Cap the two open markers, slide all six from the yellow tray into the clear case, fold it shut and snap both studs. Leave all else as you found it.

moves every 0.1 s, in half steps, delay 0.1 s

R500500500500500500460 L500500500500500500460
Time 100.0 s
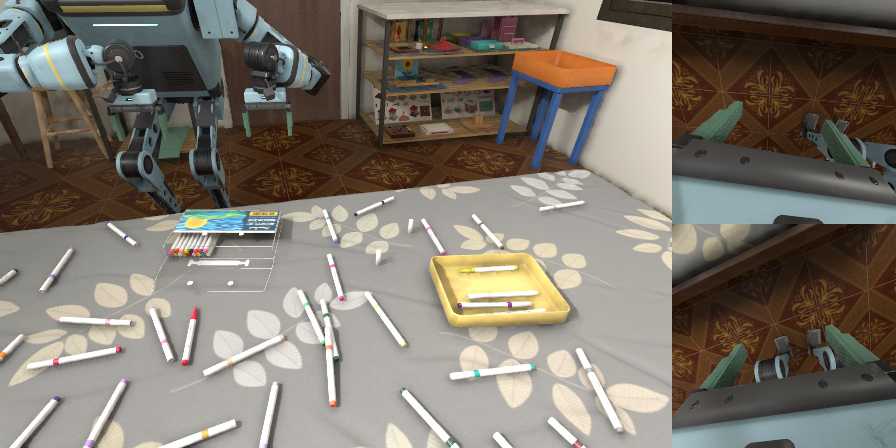C534 R363607501499600500400499492110e290558478 L449611518500600499400500493110e478584584

R513494490494492497460 L494494487500510500460e516488480
R531482474485482490460 L488486465500524500460e536468449
R546474462476474487460 L481480446500536500460e547450424
R551470456472468485466 L476474434500542500460e541450408
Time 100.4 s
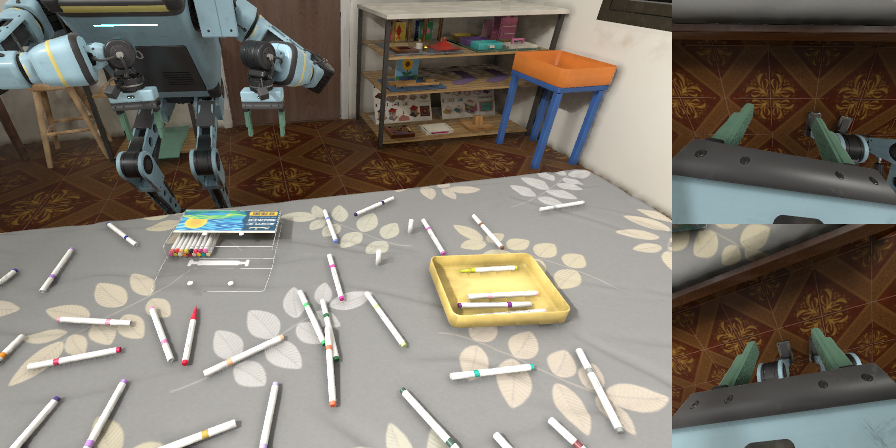C534 R367605498504600492401503484067e292556478 L447609513500600500400500504074e481581579

R555468455472466483500 L473472431500546500460
R559466455472466481500 L473470425500552502466
R565462452467462480500 L470466417500556502500
R566460448465460478500 L467464413500558500500e479494392
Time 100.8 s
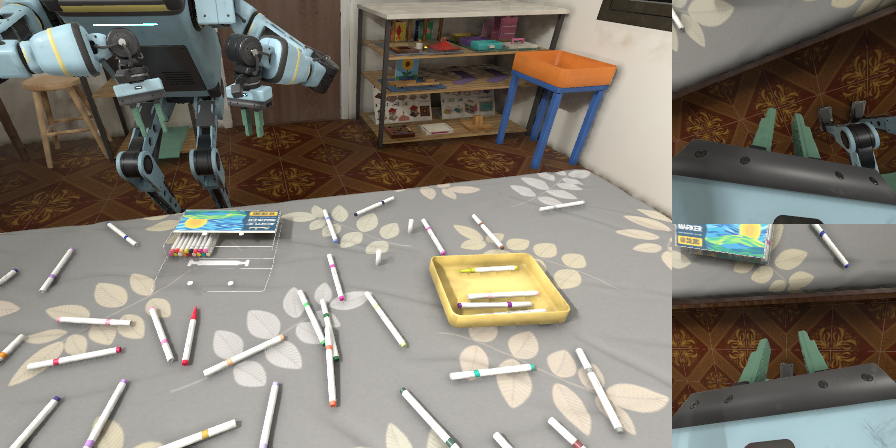C534 R380598488521594474410508458040e296550476 L441602498500600500408500540019e485576558

R570458445465458478500 L465464408498562500500e481474392
R574454445463456478500 L464462404498566500500e477464394
R574454447463456476500 L462460400500568502500e473456396
R565458454467462478500 L461458398500568502500e472442401
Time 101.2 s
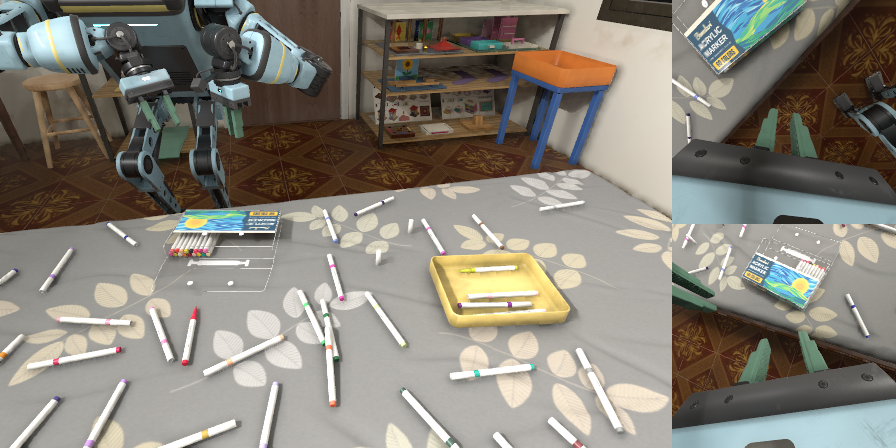C534 R395588476545580461429505429040e297544475 L434595478500600500436500577019e480572534

R543472469478474485500 L462458400498568500500e471432411
R524484483487486492500 L464460404498566500500e468428419
R509494493494494497500 L468466415498558500500e470432433
L476474434498544502500e474444451
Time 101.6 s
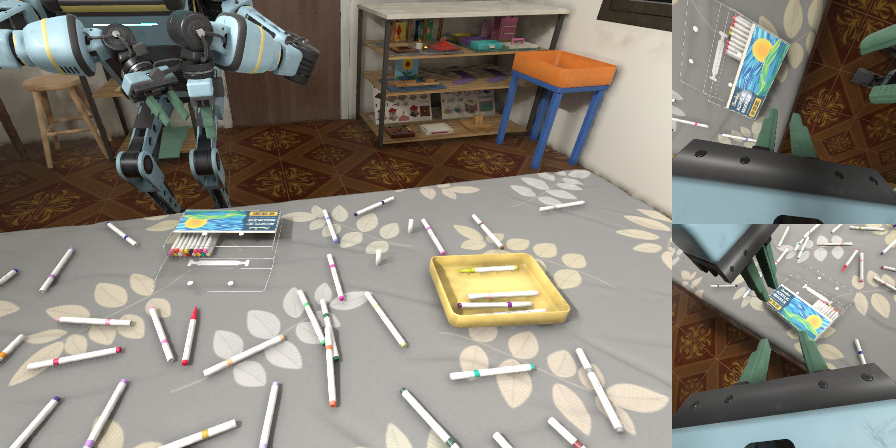C534 R403583470559570459443500418040e296543475 L426586457501600501480499598019e473558514

L483480456498530502500e482462470
L489488475498518500500e488478483
L495496489
L500500496
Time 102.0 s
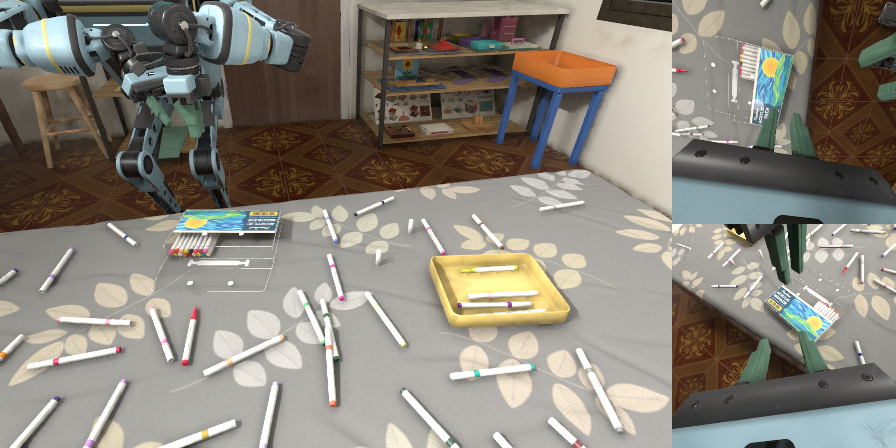C534 R403583470559570459443500418040e296542475 L423582448500600500501500600019e469549506

hold
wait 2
B501502500
B502505501
B504509502
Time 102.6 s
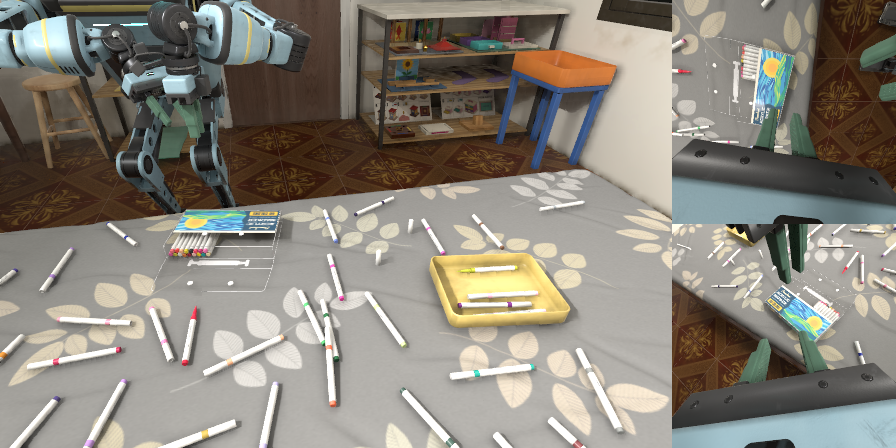C534 R404583470559570459443500418040e297542475 L423582448500600500500500600019e469549506

B506512502
B507515502
B508518503
B509521504
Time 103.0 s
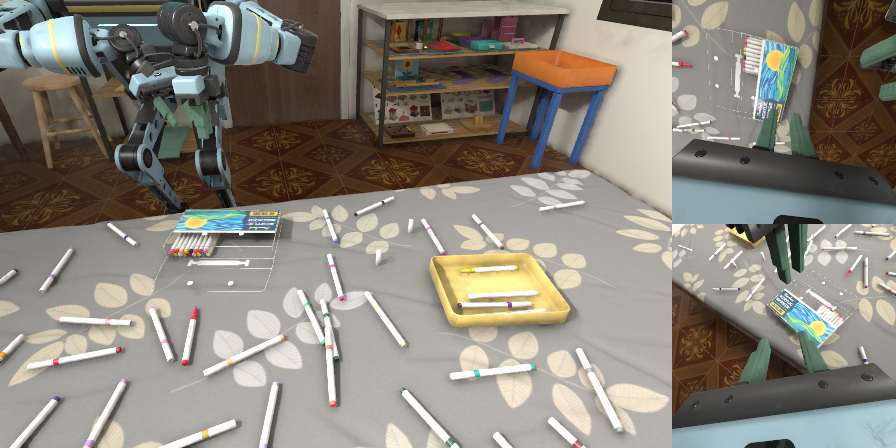C534 R409583468559570459443500418040e302543473 L429582447500600500500500600019e474549505

B511523504
B512525505
B513528505
B514530505
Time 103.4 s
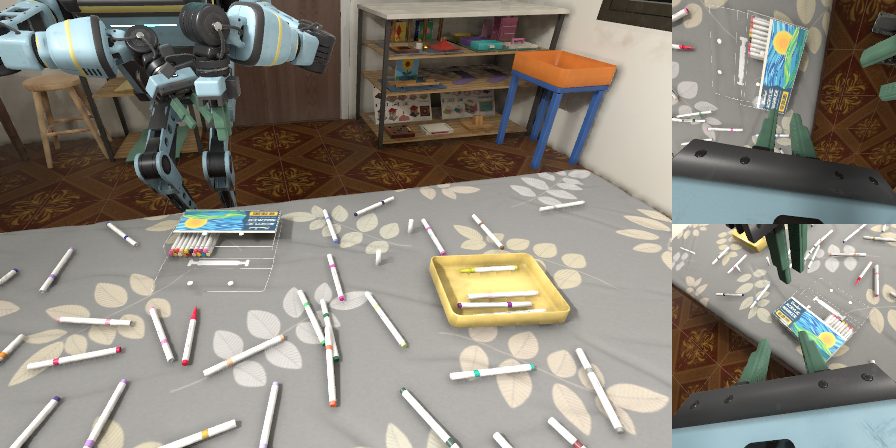C534 R421583465560570460444500417040e314542469 L441582444500600500499500600019e485549503

B514532506
B515534506
B516536506
B517537507
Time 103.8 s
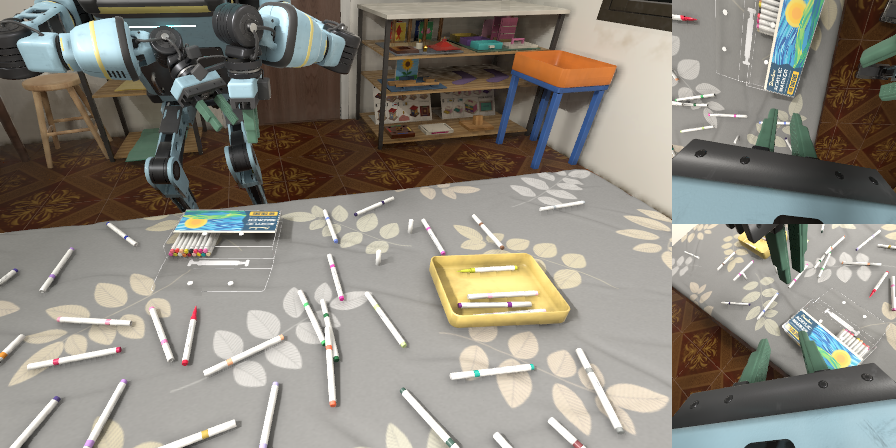C534 R437583462560570461446500416040e330542463 L458582441500600500497500600019e501549500

B517538507
B517538507
B518539507
B518539507
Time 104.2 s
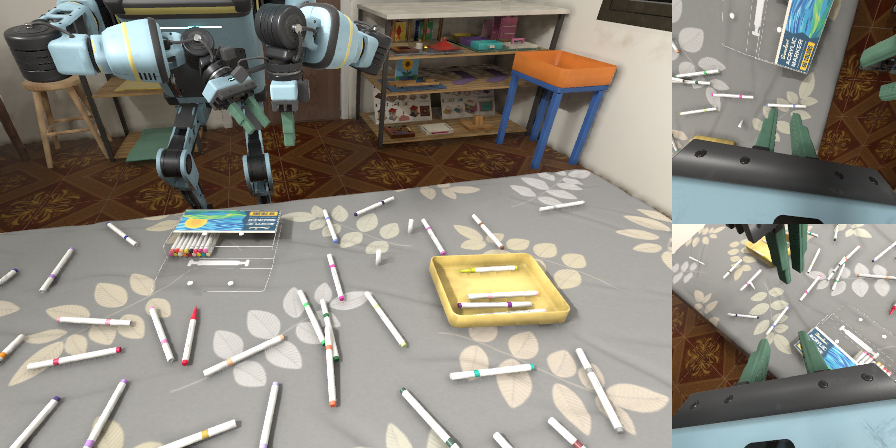C534 R457583458561570462448500415040e350542457 L478582437500600500495500600019e520549497

B518540507
B518540507
B518540507
B518539507
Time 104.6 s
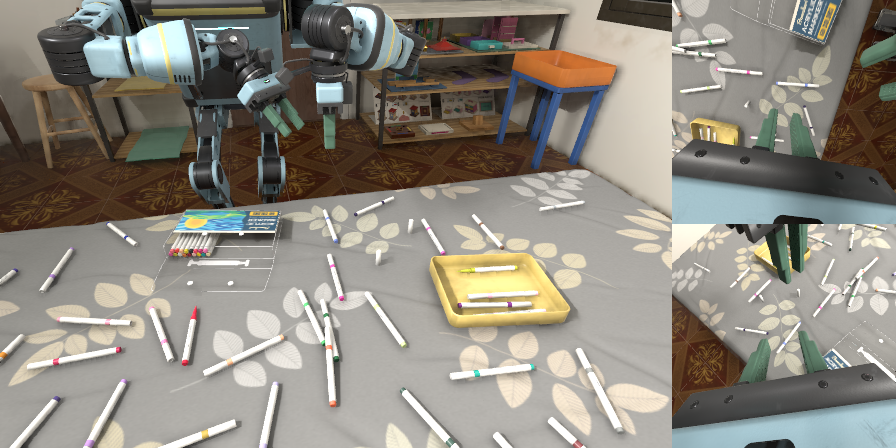C534 R478583454562570464449500414040e371542450 L499582433500600500493500600019e540549495

B517538507
B517536507
B516535506
B515534506
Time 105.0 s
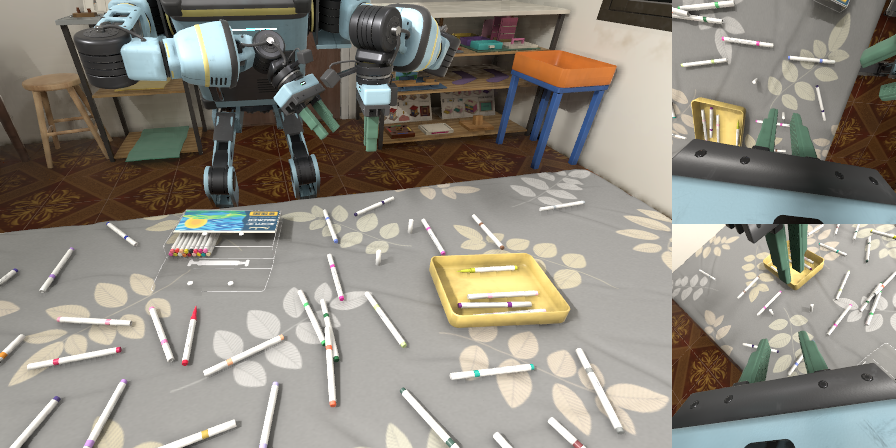C534 R498583450563570465451500413040e391542445 L519582430500600500491500600019e559549493

B514532505
B514529505
B513527505
B512525505
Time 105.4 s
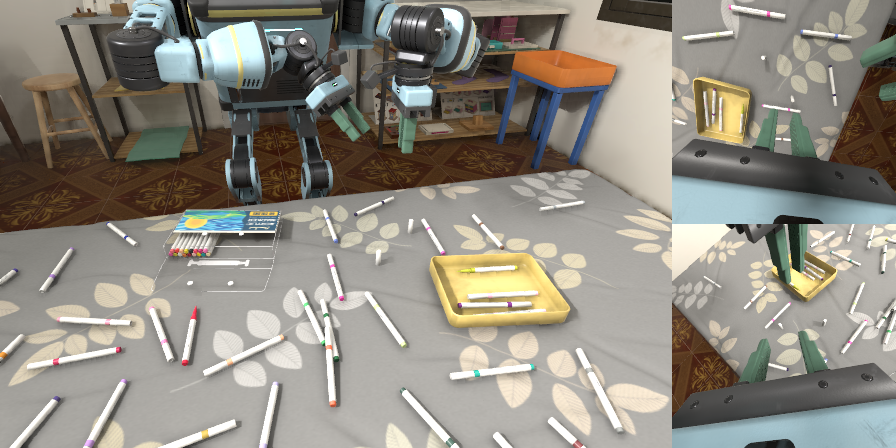C534 R514583448563570466453500412040e407542441 L536582428500600500489500599019e575549491

B510523504
B509519503
B508517503
B506514503
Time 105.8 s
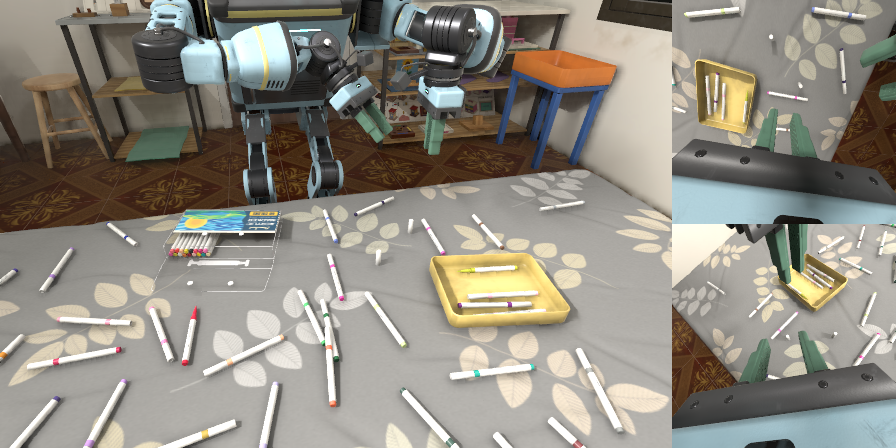C534 R527583446564570467454500411040e420542437 L549582427500600500488500599019e586549490

B504511502
B503507501
B502504501
hold
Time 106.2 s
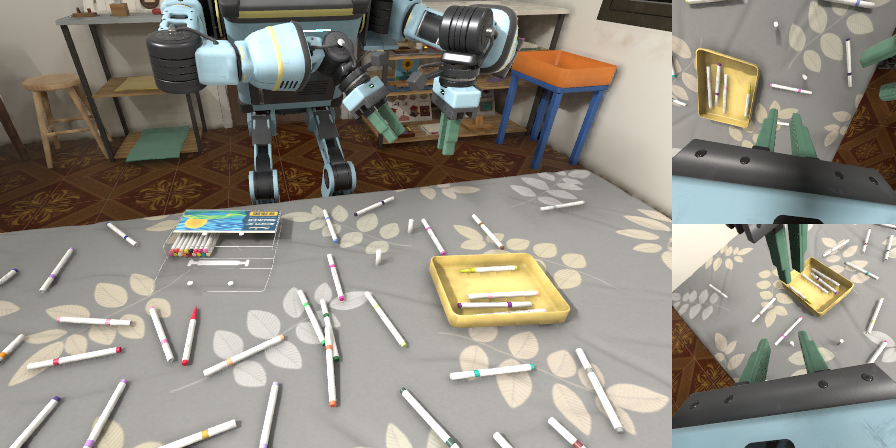C534 R533583445564570467454500411040e426542436 L555582426500600500487500599019e592549490

hold
hold
hold
hold
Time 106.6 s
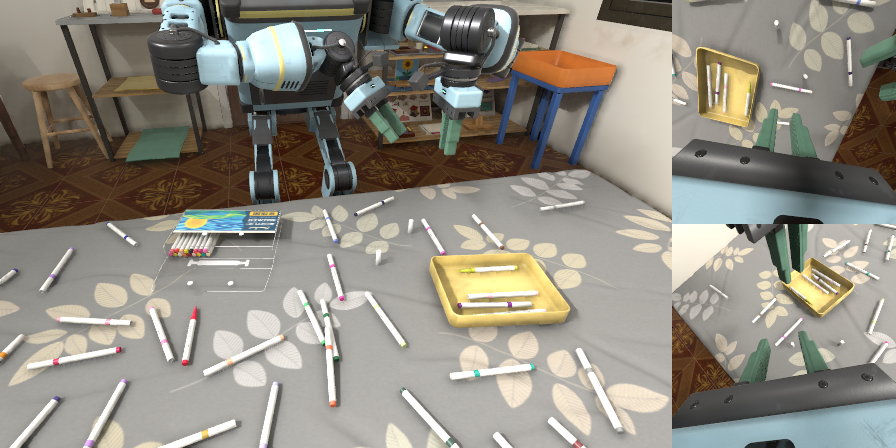C534 R533583445564570467454500411040e426542436 L555582426500600500487500599019e592549490

R500502500e500510500 L500502500
R500512500e498554504 L500514500e496526497
R500530498e501600506 L500530500e495554493
R500544498502500500500e503624508 L500546498502500500500e495572491
